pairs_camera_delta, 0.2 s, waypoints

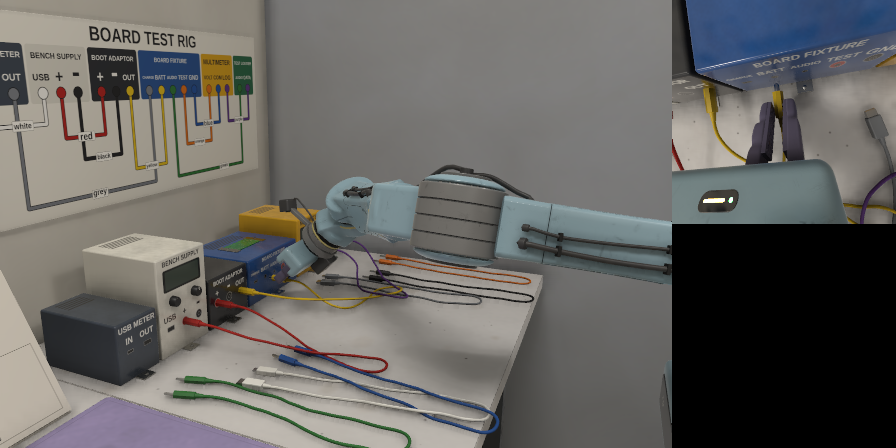R -91 90 1058, -64 62 46, 42 -23 88, 10. Base. Camera 393, 0 -97 -24

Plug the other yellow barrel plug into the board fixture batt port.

position x=-8 y=-1 z=+4 rotation rx=+0.1 ry=+1.0 rz=+0.3 grip=-10 | base forward=+0 left=+0 turn_left=+0.0
